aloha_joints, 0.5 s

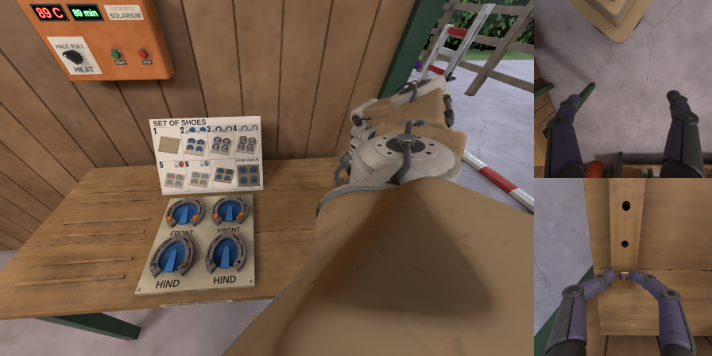R joints 78 97 -119 61 -53 20 24, 106 -730 37, 0 0 -100, 80 60 1, 22, tips 0 -19 146, 0 19 146. L joints 100 49 -117 123 -70 -6 111, 306 313 97, 0 0 -100, -63 77 0, 126, tips 0 74 147, 0 -73 147. Torso joints 539. Base. Head -56 44. Camera 63 -70 612, 40 -59 -70, -83 -56 0
[1.748, 0.863, -2.045, 2.153, -1.219, -0.104, 1.933, 1.00, 0.000, 0.074, 0.147, 0.000, -0.073, 0.147, 1.364, 1.693, -2.069, 1.068, -0.925, 0.353, 0.410, 0.17, 0.000, -0.019, 0.146, 0.000, 0.019, 0.146, 0.539, 0.000, 0.000, 0.000, -0.982, 0.772]

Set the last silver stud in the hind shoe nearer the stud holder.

[1.748, 0.864, -2.045, 2.153, -1.219, -0.104, 1.933, 1.00, 0.000, 0.074, 0.147, 0.000, -0.073, 0.147, 1.365, 1.691, -2.064, 1.071, -0.929, 0.348, 0.413, 0.13, 0.000, -0.014, 0.146, 0.000, 0.015, 0.146, 0.539, 0.000, 0.000, 0.000, -0.983, 0.772]
